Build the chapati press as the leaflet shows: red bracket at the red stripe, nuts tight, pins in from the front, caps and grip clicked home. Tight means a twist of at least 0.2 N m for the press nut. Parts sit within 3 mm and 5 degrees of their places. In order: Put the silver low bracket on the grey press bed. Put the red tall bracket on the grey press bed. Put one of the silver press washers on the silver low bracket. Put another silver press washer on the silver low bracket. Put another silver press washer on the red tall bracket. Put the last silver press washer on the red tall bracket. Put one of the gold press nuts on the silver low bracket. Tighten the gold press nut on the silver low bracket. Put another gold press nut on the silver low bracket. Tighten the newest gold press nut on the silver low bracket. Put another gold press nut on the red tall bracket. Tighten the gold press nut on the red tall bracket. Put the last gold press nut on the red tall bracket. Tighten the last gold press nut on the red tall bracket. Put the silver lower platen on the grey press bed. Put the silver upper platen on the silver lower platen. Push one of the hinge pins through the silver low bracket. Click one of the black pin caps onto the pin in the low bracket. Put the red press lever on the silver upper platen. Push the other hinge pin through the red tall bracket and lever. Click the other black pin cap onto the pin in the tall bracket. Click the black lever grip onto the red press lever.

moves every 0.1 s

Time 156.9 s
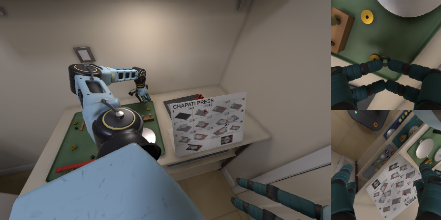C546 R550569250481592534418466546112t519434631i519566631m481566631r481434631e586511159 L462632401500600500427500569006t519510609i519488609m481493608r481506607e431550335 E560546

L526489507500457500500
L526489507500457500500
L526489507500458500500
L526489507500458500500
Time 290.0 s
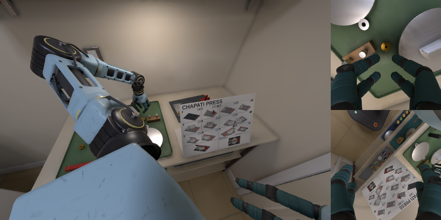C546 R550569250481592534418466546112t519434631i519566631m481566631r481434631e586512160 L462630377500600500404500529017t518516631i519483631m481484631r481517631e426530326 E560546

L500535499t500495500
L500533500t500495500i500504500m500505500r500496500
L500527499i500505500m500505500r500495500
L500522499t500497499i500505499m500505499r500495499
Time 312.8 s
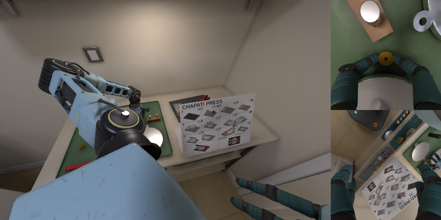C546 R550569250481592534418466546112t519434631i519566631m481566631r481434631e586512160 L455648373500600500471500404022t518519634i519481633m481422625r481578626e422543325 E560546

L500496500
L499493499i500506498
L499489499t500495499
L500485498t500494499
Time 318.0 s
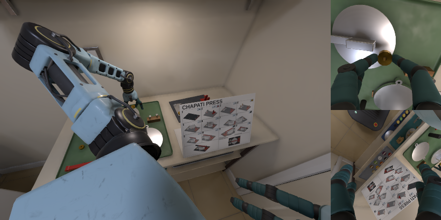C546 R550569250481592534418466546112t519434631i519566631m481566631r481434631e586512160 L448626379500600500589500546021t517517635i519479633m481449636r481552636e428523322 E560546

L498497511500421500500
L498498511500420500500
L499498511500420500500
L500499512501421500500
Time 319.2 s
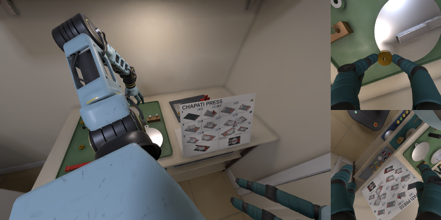C546 R550569250481592534418466546112t519434631i519566631m481566631r481434631e586512159 L448627391500600500401500511021t517517635i519479633m481449636r481552636e445520335 E560546

L501502508501451500500e511504509
L500502507500456500500e509505508
L501502506500462500500e508505507
L501502505500467500500e507505506
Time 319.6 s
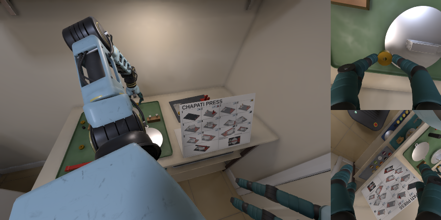C546 R550569250481592534418466546112t519434631i519566631m481566631r481434631e586512159 L448628394500600500409500459021t517517635i519479633m481449636r481552636e448521337 E560546

L501502504501473500500e506504505
L500501502501479500500
L500500501500486500500
L500499500500492500500
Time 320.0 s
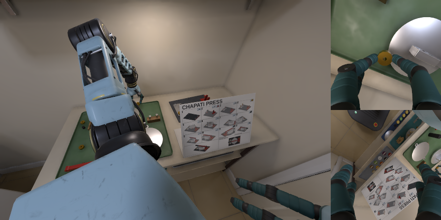C546 R550569250481592534418466546112t519434631i519566631m481566631r481434631e586512159 L449629396500600500423500436021t517517635i519479633m481449636r481552636e450522338 E560546

L500499499500496500500
hold
L499499499
hold
hold
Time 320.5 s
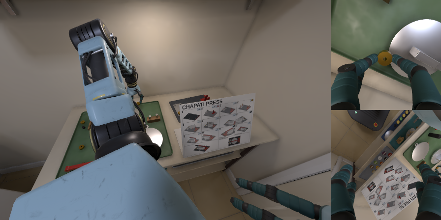C546 R550569250481592534418466546112t519434631i519566631m481566631r481434631e586512159 L448629396500600500426500433021t517517635i519479633m481449636r481552636e450522339 E560546

hold
B504499500
B512496500
B523493500
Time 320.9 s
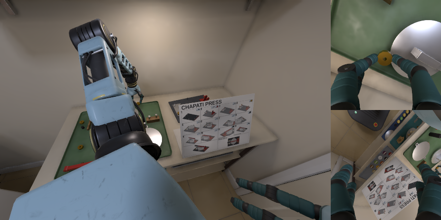C546 R550569250481592534418466546112t519434631i519566631m481566631r481434631e587512159 L449629396500600500426500433021t517517635i519479633m481449636r481552636e451522339 E560546

B534490500
B543487501
B551484501
B556483501
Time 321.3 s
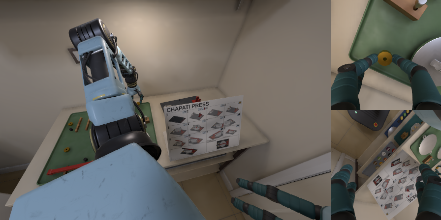C546 R550569250481592534418466546112t519434631i519566631m481566631r481434631e583512158 L449629396500600500426500433021t517517635i519479633m481449636r481552636e448522338 E560546

B559482500
B560482500
B560482500
B557483501
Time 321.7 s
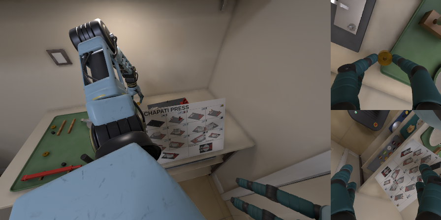C546 R550569250481592534418466546112t519434631i519566631m481566631r481434631e583512159 L448629396500600500426500433021t517517635i519479633m481449636r481552636e447522338 E560546

B552484501
B545486500
B537489500
B528492500
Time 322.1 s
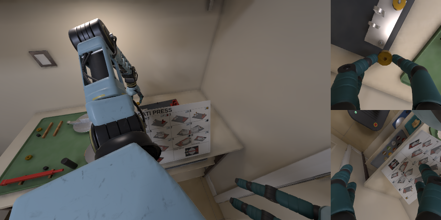C546 R549569250481592534418466546112t519434631i519566631m481566631r481434631e583512159 L448628396499600500426499433021t517517635i519479633m481449636r481552636e447522338 E560546

B517495500
hold
hold
hold
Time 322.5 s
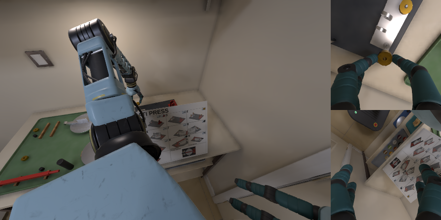C546 R549569250481592534418466546112t519434631i519566631m481566631r481434631e586512159 L448629396500600500426500433021t517517635i519479633m481449636r481552636e450522339 E560546

hold
hold
L503512498
L503525497
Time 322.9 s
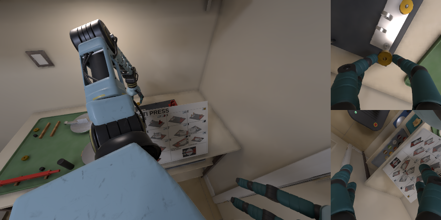C546 R550569250481592534418466546112t519434631i519566631m481566631r481434631e586512159 L449630396500600500426499433021t517517635i519479633m481449636r481552636e450523339 E560546

L501530496
L500526497
L500516498
hold
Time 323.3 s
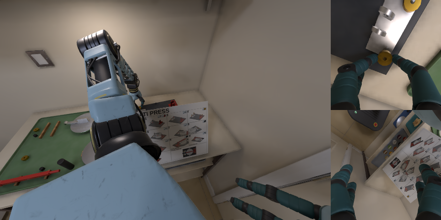C546 R550569250481592534418466546112t519434631i519566631m481566631r481434631e586512159 L449639395500600500426499433021t517517635i519479633m481449636r481552636e450529341 E560546

hold
hold
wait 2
L499499499
L498499498
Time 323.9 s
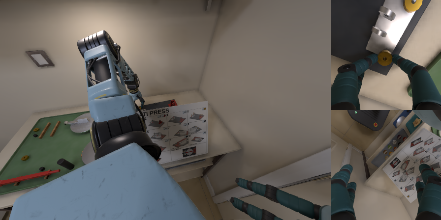C546 R550569250481592534418466546112t519434631i519566631m481566631r481434631e586512159 L449639395500600500426500433021t517517635i519479633m481449636r481552636e450529342 E560546

L498500498
L498501498
L498502498
L498504498
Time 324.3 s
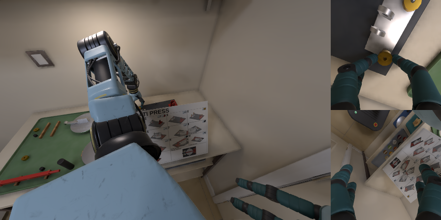C546 R550569250481592534418466546112t519434631i519566631m481566631r481434631e586512159 L449640395500600500426500433021t517517635i519479633m481449636r481552636e450529342 E560546

L499505498
L500506499
L500507499
L499507499
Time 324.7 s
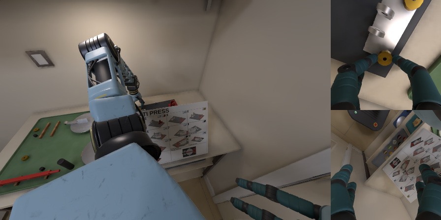C546 R550569250481592534418466546112t519434631i519566631m481566631r481434631e586512159 L448642395500600500426500433021t517517635i519479633m481449636r481552636e449531342 E560546

L499506499
L499506499
hold
L499498499
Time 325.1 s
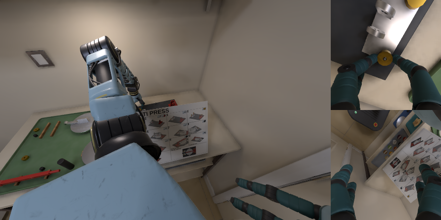C546 R550569250481592534418466546112t519434631i519566631m481566631r481434631e586512160 L448644395500600500426500433021t517516635i519479633m481449636r481552636e449533343 E560546

hold
hold
hold
hold
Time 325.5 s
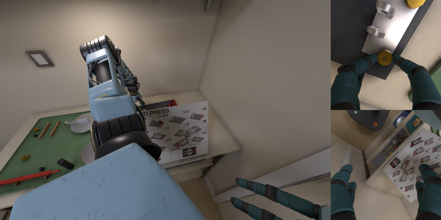C546 R550569250481592534418466546112t519434631i519566631m481566631r481434631e586512159 L448643395500600500426500433021t517516635i519479633m481449636r481552636e449532343 E560546

hold
Lt502490496i500505498m500493494r500506495
Lm500497494r500502495
Lm500498495r500500496
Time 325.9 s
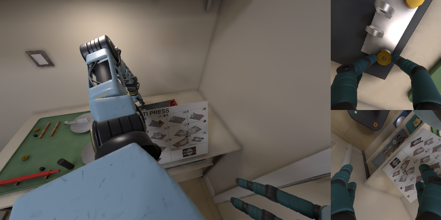C546 R550569250481592534418466546112t519434631i519566631m481566631r481434631e586512159 L448644395500600500426500433021t518515634i519478633m481446632r481554632e449532343 E560546

Lt500492497i500505498m500506498r500494498
Lm500510499r500490499
Lt500493498i500505499m500512500r500489500
Li500504499m500512500r500488500
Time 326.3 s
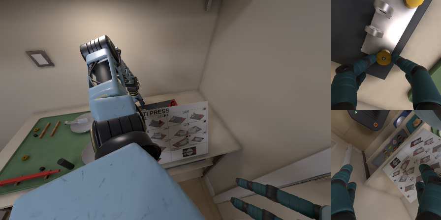C546 R550569250481592534418466546112t519434631i519566631m481566631r481434631e586512159 L448644395500600500426499433021t518514634i519477633m481455631r481544631e449532343 E560546

Lm500512500r500488500
Lm500512500r500488500
Lm500512500r500488500
Lm500512500r500488500
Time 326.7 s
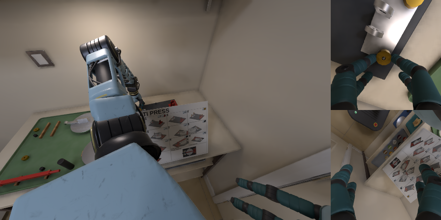C546 R550569250481592534418466546112t519434631i519566631m481566631r481434631e586512159 L448644395499600500426499433021t518514634i519477633m481469631r481531631e450532343 E560546

Lt500489496i500510497m500504499r500496499
Lt500485494i500516494m500506498r500493498
Lt500486494i500515495m500503498r500497498
Lt500488496i500511497m500499500r500501500
Lt500490496i500509497m500496500r500505500
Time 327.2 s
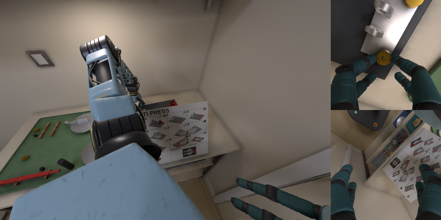C546 R550569250481592534418466546112t519434631i519566631m481566631r481434631e586512159 L448644395499600500426499433020t518514633i519478632m481475630r481525630e450532343 E560546

Lt500491497i500508498m500494501r500506501
Li500507498m500495501r500505501
Lt500492497i500507498m500495501r500504501
L491501501i500506498r500504500
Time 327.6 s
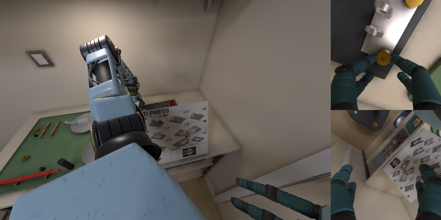C546 R550569250481592534418466546112t519434631i519566631m481566631r481434631e586512160 L448643395499600500426499433021t518514633i519477632m481469631r481531631e450532343 E560546

L477503503501499499500t500493497r500503500
L482503500m500498500
L499502493t500496499i500507499
L515501480t500514500i500498499m500509500r500491500
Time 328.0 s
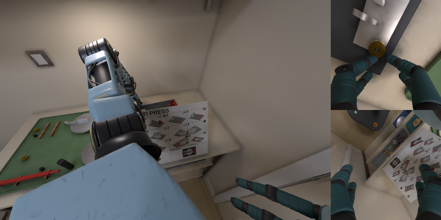C546 R550569250481592534418466546112t519434631i519566631m481566631r481434631e586512159 L444644395500600501426501432012t518507631i519479631m481467631r481533631e448533342 E560546

L520499468t500516500i500496500m500509500
L527500477499501500500t500515500i500500499
L535498503i500506499
L525499523i500506499
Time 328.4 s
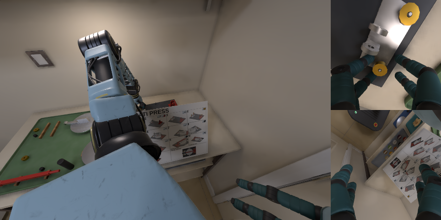C546 R550569250481592534418466546112t519434631i519566631m481566631r481434631e586512160 L452644391500600501426501433034t518523631i519473631m481475631r481525631e451529343 E560546

L502501527i500503500
L485501528i500501500
L480499532
L474499520
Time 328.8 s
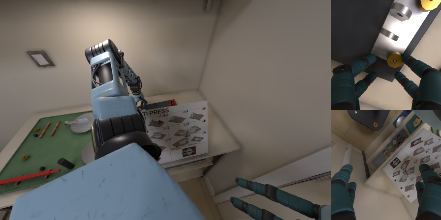C546 R550569250481592534418466546112t519434631i519566631m481566631r481434631e586512161 L451644400500600499426500433042t519534632i519476631m481475631r481524631e450537345 E560546

L466500495t499489499
L475501474t500492499
L497498470t500498500
L514497468t500501500
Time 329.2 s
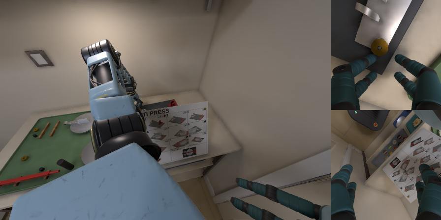C546 R550569250481592534418466546112t519434631i519566631m481566631r481434631e586512159 L444645396501600500426501433031t519523631i519476631m481475631r481524631e449534342 E560546

L518497466
L525499480i500505499
L533499506i500509499
L525500525i500506499
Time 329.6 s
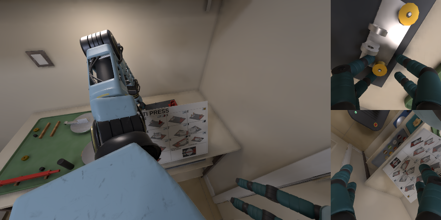C546 R550569250481592534418466546112t519434631i519566631m481566631r481434631e586512160 L452644390500600501426501433034t519524631i519475631m481475631r481524631e452529343 E560546

L502500527i500502500
L485500528
L480499531i500499500
L473499520t499494499
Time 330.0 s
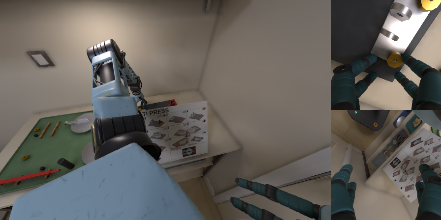C546 R550569250481592534418466546112t519434631i519566631m481566631r481434631e586512161 L451644400500600499426500433042t519534632i519476631m481475631r481524631e451536346 E560546

L466501495t499488498
L475500475t499491499
L497498470t500498500
L514497468t500501500
